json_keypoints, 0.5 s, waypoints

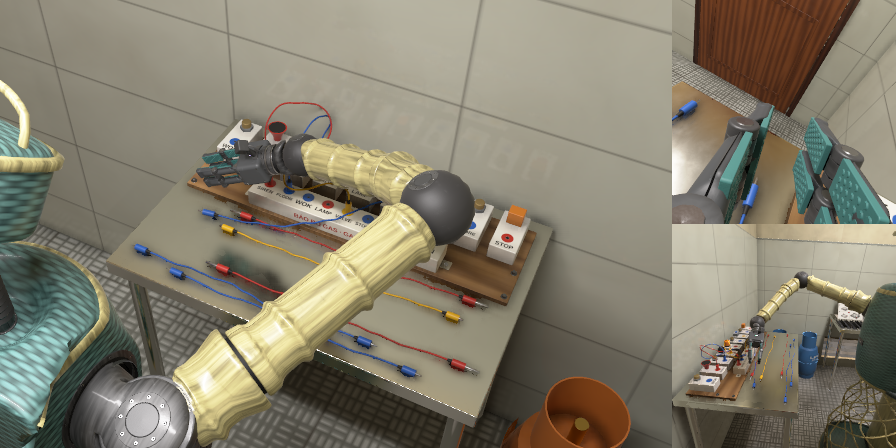R 714 143 1005, -19 88 -43, 96 27 12, 30. Base. Camera -319 -665 2198, 62 30 -72, 47 -88 4
{"arm": {"points": [737.2, 37.1, 1056.7, 690.3, 136.4, 1002.4, 737.8, 149.6, 1008.2]}, "base": [0.0, 0.0, 0.000]}

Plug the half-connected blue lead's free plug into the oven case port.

{"arm": {"points": [730.4, 36.9, 940.8, 690.7, 146.1, 901.6, 739.9, 152.7, 901.7]}}
